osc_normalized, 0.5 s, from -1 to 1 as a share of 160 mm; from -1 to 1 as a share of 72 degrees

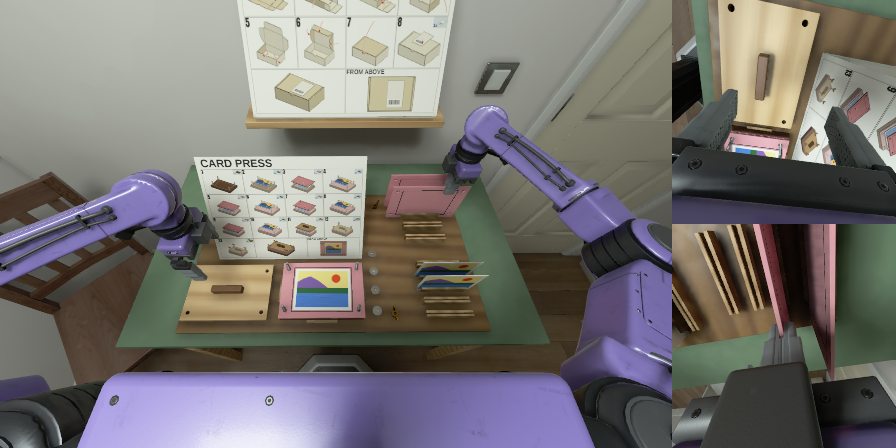R 595 -321 149, 0 0 -100, 100 1 0, 3. L 375 299 176, 0 0 -100, 100 0 0, 94. Base. Head 0 57. Camera 120 0 704, 54 0 -84, 0 -100 0

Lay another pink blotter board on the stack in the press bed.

[-0.064, 0.008, 0.283, 0.054, 0.001, -0.007, 1.00, 0.000, 0.000, 0.000, 0.000, 0.000, 0.000, -1.00, 0.000, 0.000, 0.000, 0.000, 0.000]
